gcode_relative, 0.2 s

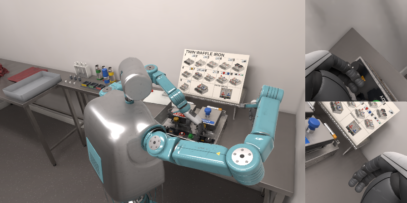R 494 -343 290, 0 0 -100, 77 64 0, 34, tips 15 22 125, 23 71 126, 6 71 125. L 380 -95 121, 0 0 -100, -45 89 0, 23, tips 15 -28 124, 23 -66 125, 7 -66 125. Base. Camera -252 -741 909, 43 72 -54, 82 -56 -9

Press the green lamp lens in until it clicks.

T1 G91 G1 X0.0 Y0.0 Z0.0 A0.0 B0.0 C0.0 S34.4
T2 G91 G1 X0.5 Y-0.6 Z-5.3 A0.0 B0.0 C0.0 S23.4
